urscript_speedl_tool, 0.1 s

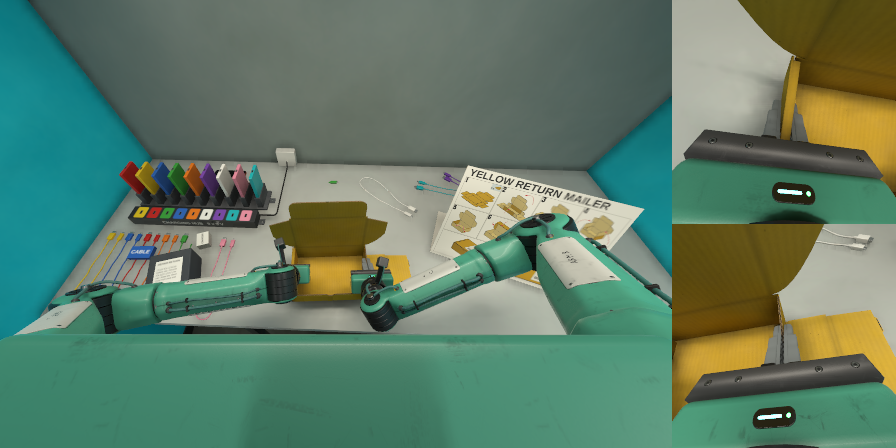R 94 685 331, -3 54 84, 100 0 3, 2. L -131 712 326, -2 82 57, 100 0 3, 9. Base. Head 0 55. Camera 734, 0 82 57, 100 0 0

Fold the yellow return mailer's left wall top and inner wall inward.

speedl(in_tool([0.009, -0.003, -0.003, -0.02, 0.02, -0.02]), a=5) # right
rq_move(162) # right
speedl(in_tool([0.047, 0.001, -0.055, 0.00, 0.00, 0.00]), a=5) # left
rq_move(237) # left
set_base([0.000, 0.000, 0.00])
set_head([0.00, 0.00])
